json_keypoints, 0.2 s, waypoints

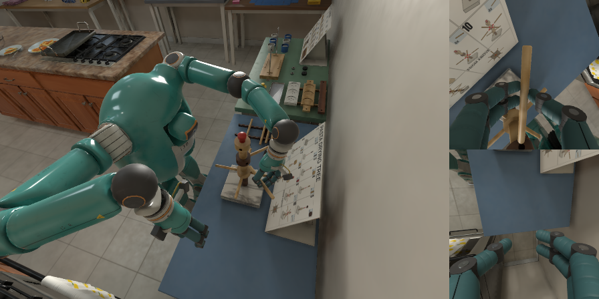R 368 -400 380, 18 0 -98, 98 0 18, 34, tips 0 -26 146, 12 25 146, -12 25 147. L 498 -126 236, -19 -19 -96, -68 -68 27, 7, tips 0 13 145, 12 -11 147, -12 -12 146. Base. Camera 549 -513 902, -27 58 -77, 95 31 -10
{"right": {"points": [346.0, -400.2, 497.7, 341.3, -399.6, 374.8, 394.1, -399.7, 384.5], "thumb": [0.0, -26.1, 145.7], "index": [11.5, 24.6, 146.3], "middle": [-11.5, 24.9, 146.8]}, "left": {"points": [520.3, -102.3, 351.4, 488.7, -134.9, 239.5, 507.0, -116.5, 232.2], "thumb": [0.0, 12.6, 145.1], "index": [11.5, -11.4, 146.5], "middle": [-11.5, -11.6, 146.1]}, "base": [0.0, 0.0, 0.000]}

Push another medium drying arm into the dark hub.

{"right": {"points": [345.8, -401.2, 497.5, 341.3, -400.5, 374.7, 393.7, -400.6, 384.3], "thumb": [0.0, -26.0, 145.8], "index": [11.5, 24.3, 146.2], "middle": [-11.5, 24.3, 146.8]}, "left": {"points": [520.7, -102.1, 351.2, 491.2, -132.8, 238.6, 504.7, -119.1, 233.1], "thumb": [0.0, 2.7, 140.8], "index": [11.5, -3.3, 143.2], "middle": [-11.5, -4.4, 142.9]}, "base": [0.0, -0.1, 0.000]}
